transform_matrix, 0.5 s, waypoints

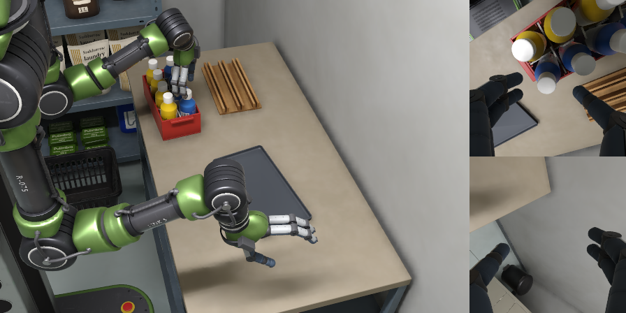R 524 -288 238, 78 -11 -62, 61 -9 78, 100, tips 0 -59 146, 12 58 147, -12 58 147. L 416 359 167, -1 -3 -100, 48 88 -3, 63, tips 0 41 145, 12 -39 147, -12 -39 147. Base. Camera 249 -890 1153, 17 68 -71, 98 -22 3
right matrix: 0.142 0.613 0.777 0.524 0.990 -0.088 -0.112 -0.288 0.000 0.785 -0.620 0.238; gripper: 0.100; thumb: 0.000 -0.059 0.146; index: 0.012 0.058 0.147; middle: -0.012 0.058 0.147
left matrix: -0.878 0.478 -0.013 0.416 0.479 0.878 -0.026 0.359 -0.001 -0.029 -1.000 0.167; gripper: 0.063; thumb: 0.000 0.041 0.145; index: 0.012 -0.039 0.147; middle: -0.012 -0.039 0.147
base: 0.000 0.000 0.000

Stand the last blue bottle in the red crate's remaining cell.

right matrix: 0.142 0.613 0.777 0.523 0.990 -0.088 -0.112 -0.288 0.000 0.785 -0.619 0.238
left matrix: -0.974 0.226 -0.003 0.371 0.226 0.973 -0.035 0.365 -0.005 -0.035 -0.999 0.245; gripper: 0.070; thumb: 0.000 0.045 0.145; index: 0.012 -0.043 0.146; middle: -0.012 -0.043 0.147
